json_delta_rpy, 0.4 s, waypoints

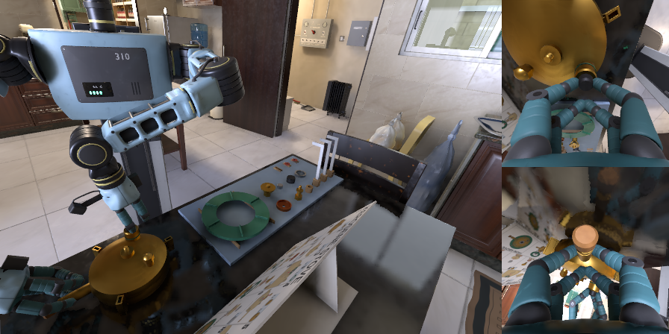R 495 -131 818, -5 78 -63, -88 -33 -34, 15, tips 19 -16 130, 19 15 130, -19 5 131, -19 -5 131. L 400 5 883, -7 17 -98, -93 -36 0, 15, tips 19 16 130, 19 -15 130, -19 -6 130, -19 4 130. Base. Camera 892 78 1302, -78 37 -51, 40 92 5

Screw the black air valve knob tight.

{"right": {"position": {"x": -0.1, "y": -0.2, "z": -0.1}, "rotation": {"roll": -0.1, "pitch": 0.0, "yaw": 0.0}, "grip": 0.00, "thumb": {"thumb_x": 0.4, "thumb_y": 13.7, "thumb_z": -5.0}, "index": {"index_x": -1.0, "index_y": -20.3, "index_z": -9.2}, "middle": {"middle_x": 0.0, "middle_y": -21.7, "middle_z": -12.2}, "ring": {"ring_x": 0.0, "ring_y": 21.7, "ring_z": -12.2}}, "left": {"position": {"x": 5.6, "y": 1.0, "z": 0.4}, "rotation": {"roll": -0.5, "pitch": 0.0, "yaw": -19.7}, "grip": 0.00, "thumb": {"thumb_x": -0.5, "thumb_y": -10.7, "thumb_z": -4.1}, "index": {"index_x": 0.0, "index_y": 17.5, "index_z": -7.7}, "middle": {"middle_x": 0.0, "middle_y": 16.8, "middle_z": -8.9}, "ring": {"ring_x": 0.0, "ring_y": -16.6, "ring_z": -9.7}}, "base": {"forward": -0.1, "left": -0.1, "turn_left": 0.0}}
